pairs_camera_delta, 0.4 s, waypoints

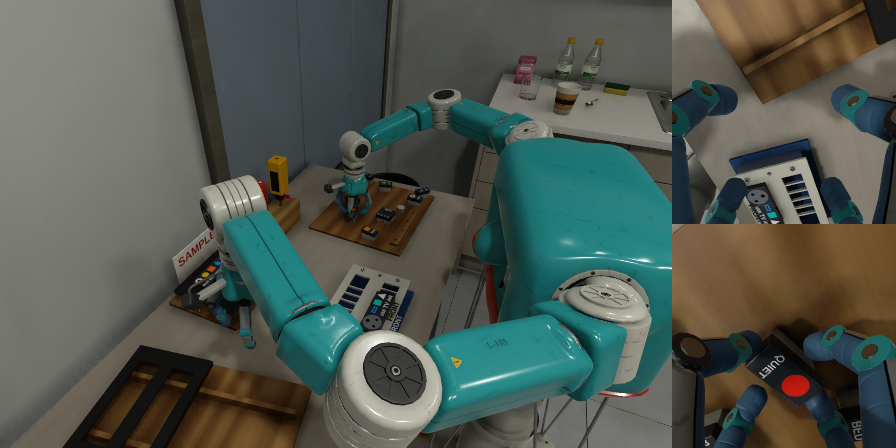R 52 -40 1276, 0 81 58, 22 -57 79, 42, tips 0 -27 124, 25 0 123, 0 29 124, -25 0 123. L -130 150 664, 1 81 59, -100 3 -3, 76, tips 0 45 123, 44 0 123, 0 -45 123, -44 0 123. Base. Camera 757, 0 -81 -59

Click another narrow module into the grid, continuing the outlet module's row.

R: position x=+2 y=-13 z=-22 rotation rx=+0.2 ry=-2.0 rz=-1.5 grip=-16 thumb thumb_x=+0 thumb_y=+6 thumb_z=-1 index index_x=-6 index_y=+0 index_z=-1 middle middle_x=+0 middle_y=-8 middle_z=-2 ring ring_x=+5 ring_y=+0 ring_z=-1 | L: position x=+0 y=+0 z=+0 grip=+1 thumb thumb_x=+0 thumb_y=-1 thumb_z=+0 index index_x=+0 index_y=+0 index_z=+0 middle middle_x=+0 middle_y=+0 middle_z=+0 ring ring_x=+0 ring_y=+0 ring_z=+0 | base forward=+0 left=+0 turn_left=+0.0
